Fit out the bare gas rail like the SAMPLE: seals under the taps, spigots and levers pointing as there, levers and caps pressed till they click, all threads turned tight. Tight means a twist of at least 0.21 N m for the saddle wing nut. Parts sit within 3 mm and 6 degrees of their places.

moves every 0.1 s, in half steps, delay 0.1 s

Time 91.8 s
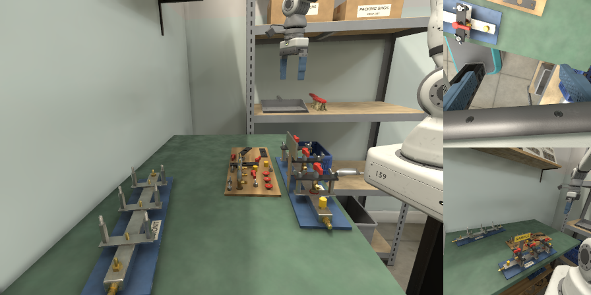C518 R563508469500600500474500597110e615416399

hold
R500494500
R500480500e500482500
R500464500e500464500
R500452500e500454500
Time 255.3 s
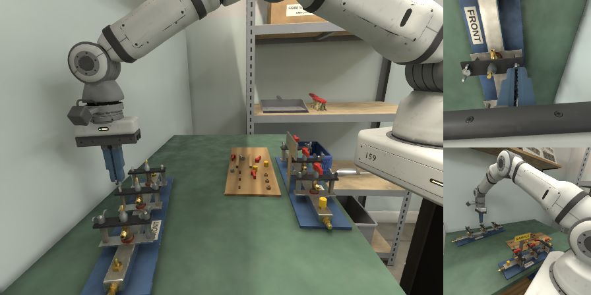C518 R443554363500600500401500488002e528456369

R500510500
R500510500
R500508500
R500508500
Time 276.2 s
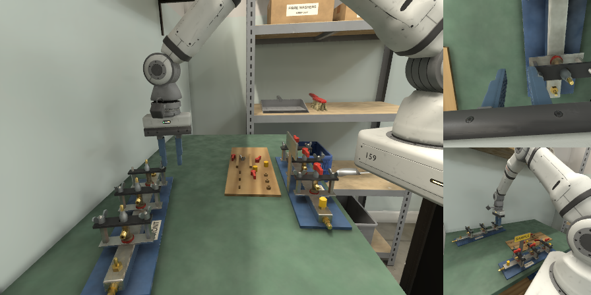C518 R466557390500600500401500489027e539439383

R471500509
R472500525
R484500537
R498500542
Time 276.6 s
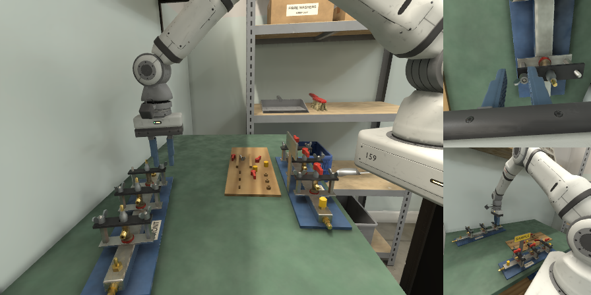C518 R461557391500600500401500489027e536443384

R513498536
R523498521
R528500505
R532500491
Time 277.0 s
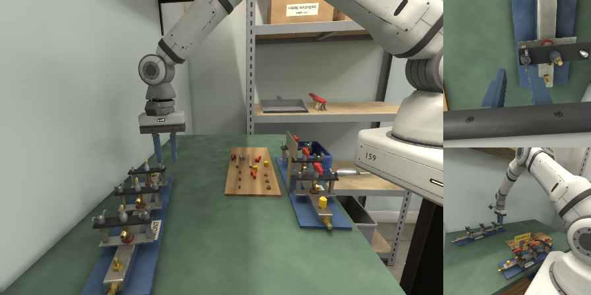C518 R462557398500600500401500489028e537442387

R528500475
R516500463
R501500461
R488500463
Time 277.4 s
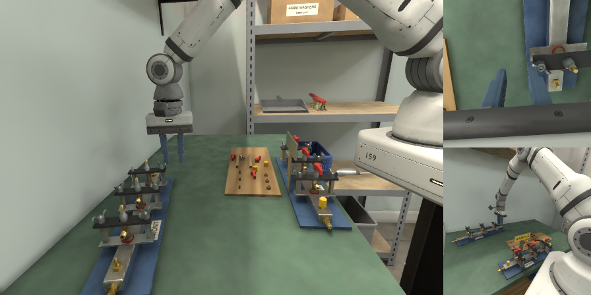C518 R467557394500600500401500489027e539439385

R478500478
R471500493
R469500510
R472500525
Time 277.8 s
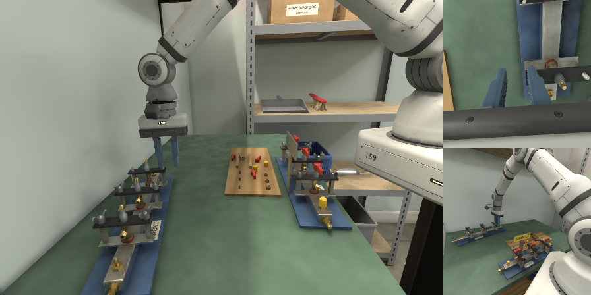C518 R464557389500600500401500489027e537441383

R486500536
R500500541
R513500536
R524500523
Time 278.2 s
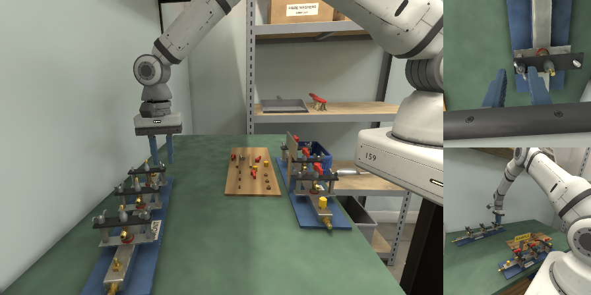C518 R460557395500600500401500489027e536443386

R528498505
R531500490
R525500475
R516500463
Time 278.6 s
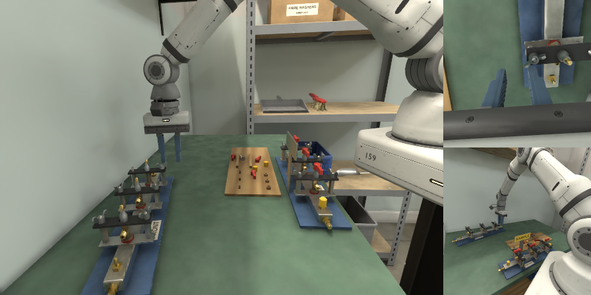C518 R465557397500600500401500489028e538440387

R504500461
R488498463
R476500477
R471500493
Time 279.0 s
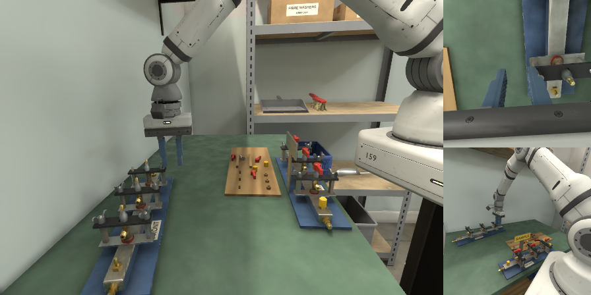C518 R466557390500600500401500489027e538439383

R471500509
R474500524
R486500536
R498500542
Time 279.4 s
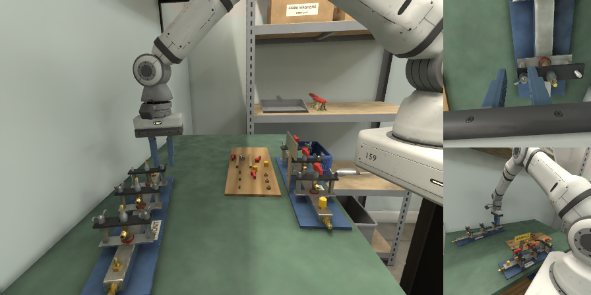C518 R461557391500600500401500489027e536443384

R512500537
R523500524
R528500505
R533500489
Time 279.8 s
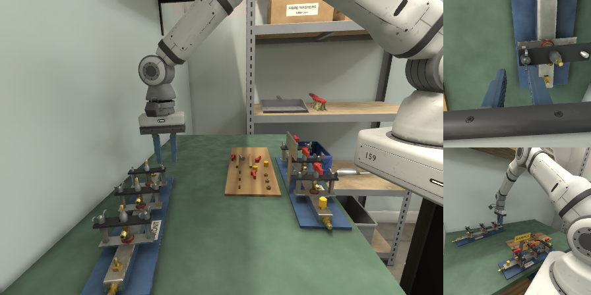C518 R462557398500600500401500489028e537442388

R528500475
R514498464
R501498461
R490498462
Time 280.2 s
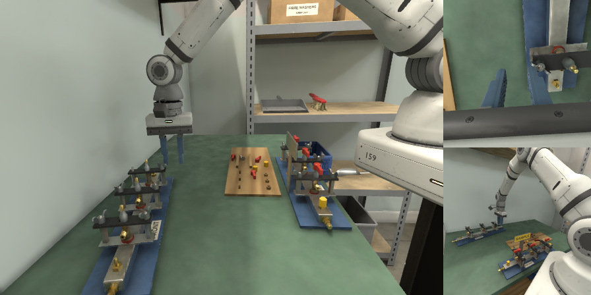C518 R467557394500600500401500489027e539439385

R478500478
R472502495
R471502509
R474500524
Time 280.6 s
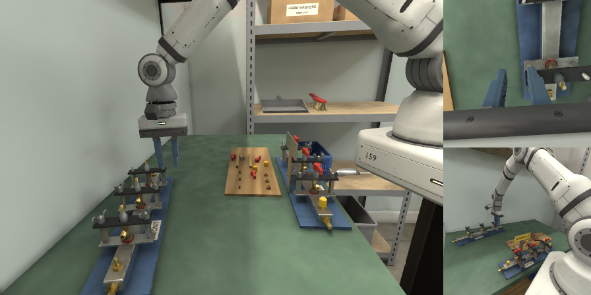C518 R464557389500600500401500489027e537441383

R482500526
R492500518
hold
hold
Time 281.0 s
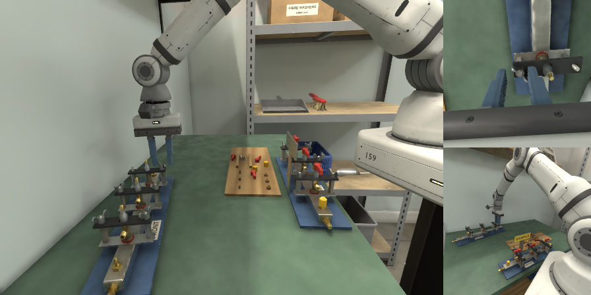C518 R460557393500600500401500489027e535444385

R497504502500500500497
R492510502
R494510501
R498506501
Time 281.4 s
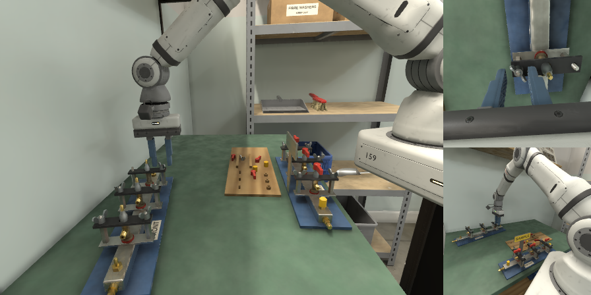C518 R459558393500600500401500489024e535445385

hold
hold
R500500500500500500476
hold
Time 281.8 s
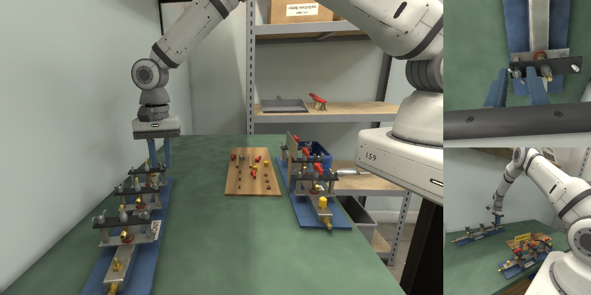C518 R459559394500600500401500489024e534446385

hold
R500500500
R500500500500506500500
R500500500500538500500
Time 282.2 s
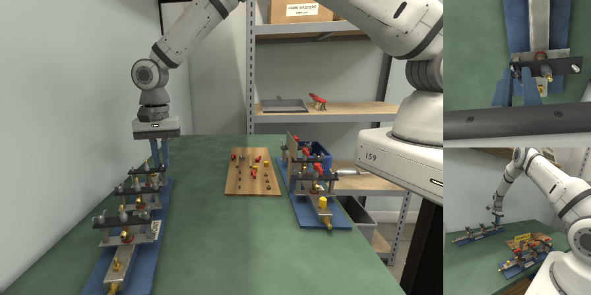C518 R459559394500600500401500489012e534446385

R500500500501572502500
R500500500501586502500
R500500500500586500500
R497500499500576500500
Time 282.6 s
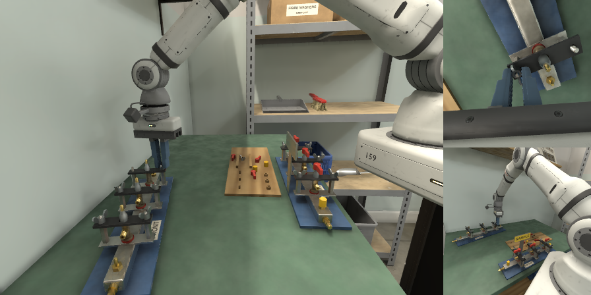C518 R459559394500600500405500531012e534446385

R497500499500564500500
R497500499501546502500
R498500501501530502500
R498500501501516502500
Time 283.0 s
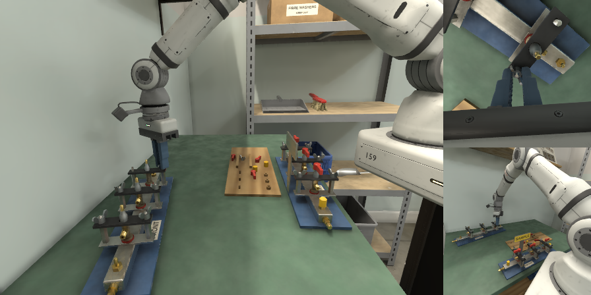C518 R459559393501600500428501570012e534446385

hold
hold
R498500501501502502510
hold
